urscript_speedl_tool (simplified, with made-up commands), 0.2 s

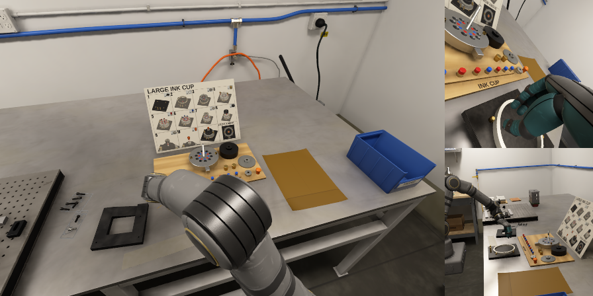R -71 580 428, 10 99 12, 77 -16 61, 18, tips 13 24 104, 18 55 105, 3 55 105. Base. Camera 660, 0 65 76, 100 0 0

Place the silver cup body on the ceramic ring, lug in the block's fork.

speedl(in_tool([0.043, 0.029, -0.039, 0.42, 0.23, -0.87]), a=5)
rq_move(197)
set_thumb([0.000, 0.000, 0.000])
set_index([0.000, 0.000, 0.000])
set_middle([0.000, 0.000, 0.000])
set_base([0.000, 0.000, 0.00])
